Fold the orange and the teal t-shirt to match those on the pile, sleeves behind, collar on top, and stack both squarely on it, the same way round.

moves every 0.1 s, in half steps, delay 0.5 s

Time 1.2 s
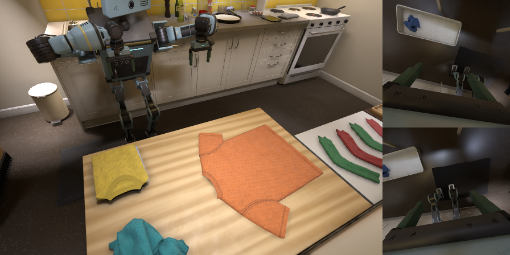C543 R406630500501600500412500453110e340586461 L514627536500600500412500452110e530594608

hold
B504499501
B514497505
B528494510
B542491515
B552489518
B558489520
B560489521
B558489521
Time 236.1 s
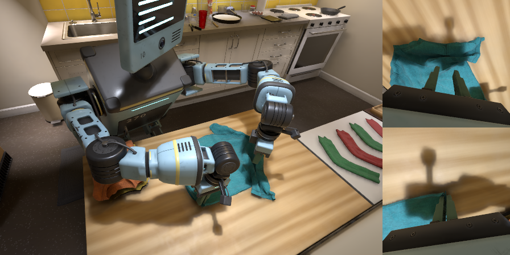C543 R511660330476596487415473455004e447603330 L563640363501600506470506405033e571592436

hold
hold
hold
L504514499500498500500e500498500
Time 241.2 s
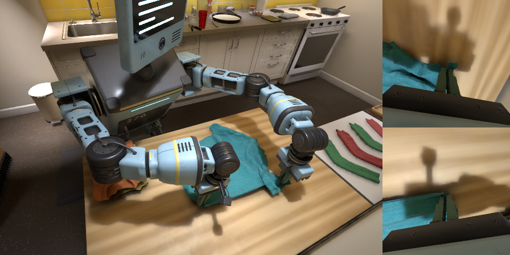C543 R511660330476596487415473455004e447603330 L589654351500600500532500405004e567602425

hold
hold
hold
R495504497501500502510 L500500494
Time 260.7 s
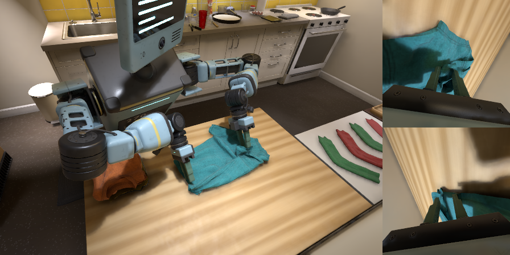C543 R502657350534574442463567564030e437592325 L563656393529582450541442429030e577607491

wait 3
R497494505503500501503 L497494505503504501503
R495488510503498503503 L495486510508508504500
R493484513505498503500 L492478513510510505500
R493484513508498504500 L490476514510512505500
R493482513508498506500 L488478514512516505500
R492482515510498505500 L490478516513520507500
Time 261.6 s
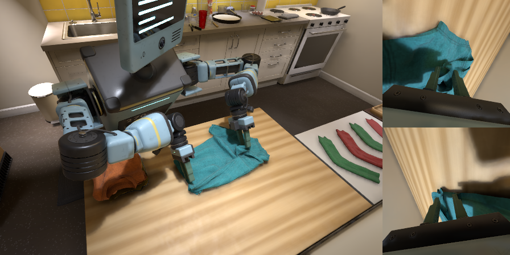C543 R502657351533574442463567565031e437592325 L563655393529582450541443429031e576607491

R491482518513498507500 L490480516514522506500
R491484518513498508500 L488482516514524504500
R492486515513498508500 L488484516514526504500
R492488515513498508500 L491486518516528503500
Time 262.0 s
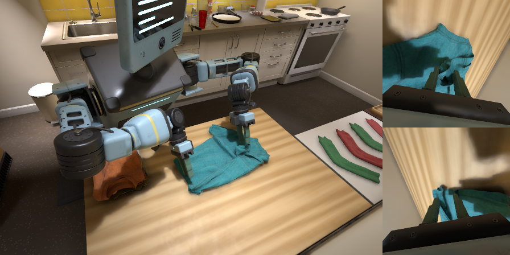C543 R501654353532578446460563567033e436591325 L561651396522586454537449422033e576606493

R492490515514498510500 L490486516516530503500
R492492513516498510500 L492488513513530502500
R493492513515498508500 L491492511513528500500e501486496
R493494513513498508500 L493494511511526501500
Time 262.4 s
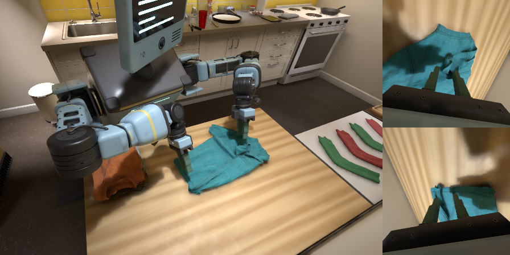C543 R499650357529584454456554571033e434589325 L558647399511591460524459412033e575605494

R495496510511500507500 L494496508510524499500
R496496508510500505500e496496499 L496498508508520499500
hold
R500500500503500501500
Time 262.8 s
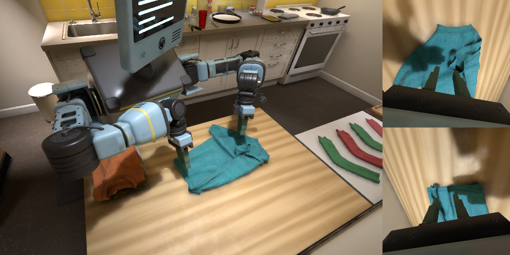C543 R497648360523590464451543576033e432589324 L557644403502595469505469405033e576603494

L500500500500500500500
R500500500
L499500498
R497500497 L499500496500502500500 B500500502
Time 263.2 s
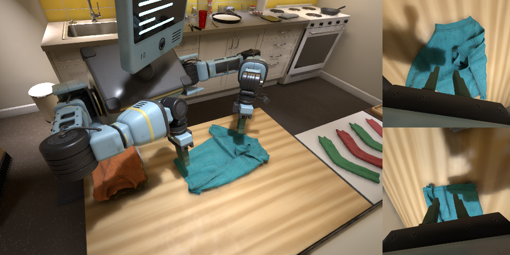C543 R496647362519594471449535579033e431590323 L555643405497597476489475404033e576601492

R494500494500502500500 L497500490 B500500505
R489500493 L495500485500504500500 B500500508
R487500492500504500500 L494500481500504500500 B500500511
R484500488500506500500 L492500475500506500500 B500499514
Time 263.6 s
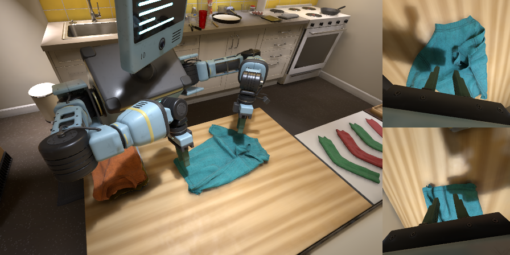C543 R496647362519594472449534579033e431589323 L555643405497597476489475404033e576601492

R481500485500508500500 L489500472500506500500 B499499517
R476500483500508500500 L488500468500508500500 B499499519
R476500483498508501500 L487500466500508500500 B500500520
R475500481498510501500 L488500462500508500500 B500500521
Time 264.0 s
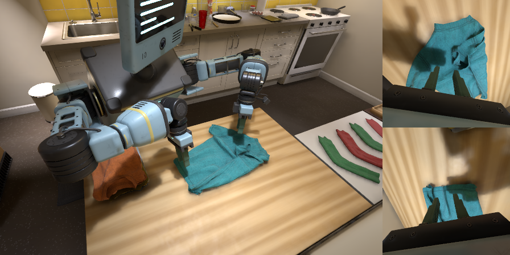C543 R496647362519594472449534579033e431589322 L555643404497597476488476404033e576601491

R475502481500510500500 L487500460500510500500 B500500522
R473500481500508500500 L486500462500510500500 B499499523
R473500481501508502500 L486500462500508500500 B499499523
R473500481501508502500 L487500464500508500500 B500499521
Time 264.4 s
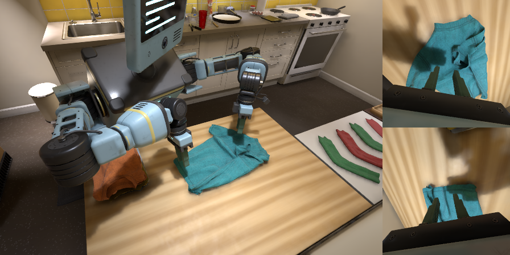C543 R496647362519594472449534579033e433590320 L555643404497597476488476404033e575599492

R476500483500508500500 L489500466498508501500 B500499520
R480500483500508500500 L490500469498508501500 B500500518
R483500486500508500500 L490500474500506500500 B500500516
R484500490500506500500 L493500479500504500500e501488477 B500500513
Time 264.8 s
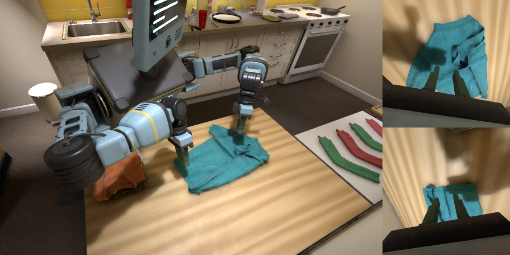C543 R496647362519594471449535579033e436590318 L555643404497597476488476404033e573597492

R489500491500504500500 L495502483500504500500 B499499510
R492500494 L496500487 B499500507
R495500497 L498500494500502500500 B500500504
hold
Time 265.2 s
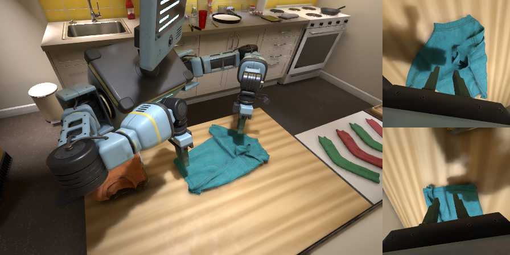C543 R496647361519594471449534579033e439590315 L555643404497597476488475404033e572596493

hold
hold
L498500501
hold
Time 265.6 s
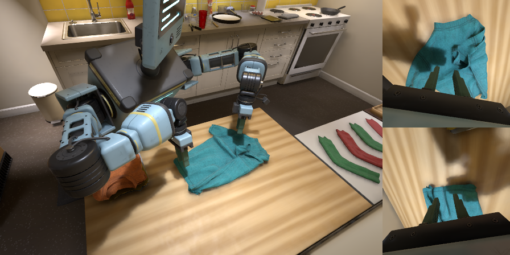C543 R496647362519594471449534579033e441590314 L555643404497597476488476404033e570595493

hold
L497500503502506499500
R499500503503500501500 L495498506502512499500
R497500505503498503500 L494498508502518499500
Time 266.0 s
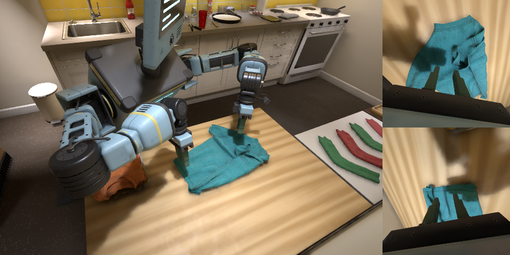C543 R496647361519594471449534579033e441590314 L555643404497597476488475404033e570595493

R497500505503498503500 L493500511504520499500
R497500505 L491500511504522499500
R497500505504500501500 L490498509504522499500
R498500507505498503500 L491498511506524498500
R497500505505498503500 L489498512506526498500
